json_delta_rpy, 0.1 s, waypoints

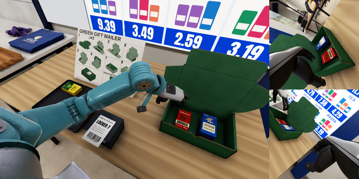R 478 -339 144, 31 14 -94, 85 40 35, 42, tips 15 18 124, 21 75 126, 4 75 125. L 532 121 127, 38 13 -92, -48 87 -8, 76, tips 15 -2 125, 21 -92 125, 4 -93 126. Base. Head 34 45. Camera 165 46 542, 59 40 -70, 56 -83 0

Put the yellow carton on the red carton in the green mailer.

{"right": {"position": {"x": 0.0, "y": -0.1, "z": 0.0}, "rotation": {"roll": -0.2, "pitch": -0.1, "yaw": 0.3}, "thumb": {"thumb_x": -0.1, "thumb_y": -0.4, "thumb_z": -0.1}, "index": {"index_x": 0.2, "index_y": 0.6, "index_z": -1.5}}, "left": {"position": {"x": -17.1, "y": 74.4, "z": -3.2}, "rotation": {"roll": -2.5, "pitch": 2.7, "yaw": 8.9}, "thumb": {"thumb_x": 0.0, "thumb_y": 0.2, "thumb_z": 0.0}, "index": {"index_x": 0.0, "index_y": -0.2, "index_z": 0.0}, "middle": {"middle_x": 0.1, "middle_y": -0.2, "middle_z": 0.0}}, "base": {"forward": -0.5, "left": 0.3, "turn_left": 0.0}, "head": {"pan": -0.8, "tilt": 0.2}}
